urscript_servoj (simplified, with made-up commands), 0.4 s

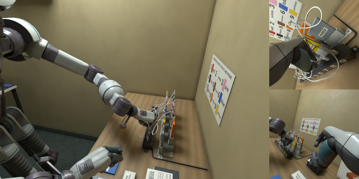R joints 36 89 -60 114 69 22 22, 582 -388 224, 49 52 -70, 76 15 64, 9, tips 24 37 133, 26 79 135, 8 54 93. L joints 69 16 -80 84 2 -83 54, 788 -30 94, 26 44 -86, -96 18 -20, 0, tips 20 -43 153, 25 -66 155, 8 -56 79. Torso joints 542. Base. Camera 613 -796 718, 9 90 -44, 100 -9 2
right: servoj([0.6330, 1.5514, -1.0395, 1.9838, 1.2091, 0.3878, 0.3786])
right: rq_move(235)
right: set_thumb([0.024, 0.037, 0.133])
right: set_index([0.026, 0.079, 0.135])
right: set_middle([0.008, 0.054, 0.093])
left: servoj([1.2026, 0.2718, -1.3964, 1.4746, 0.0342, -1.4503, 0.9498])
left: rq_move(255)
left: set_thumb([0.020, -0.043, 0.153])
left: set_index([0.025, -0.066, 0.155])
left: set_middle([0.008, -0.056, 0.079])
set_torso([0.542])
set_base([0.000, 0.000, 0.0000])

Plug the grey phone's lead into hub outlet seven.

right: rq_move(236)
right: set_thumb([0.024, 0.038, 0.133])
left: servoj([1.1999, 0.2694, -1.3953, 1.4691, 0.0313, -1.4536, 0.9547])
left: set_thumb([0.022, -0.052, 0.151])
left: set_index([0.026, -0.057, 0.153])
left: set_middle([0.009, -0.056, 0.079])
set_base([0.000, 0.000, 0.0001])
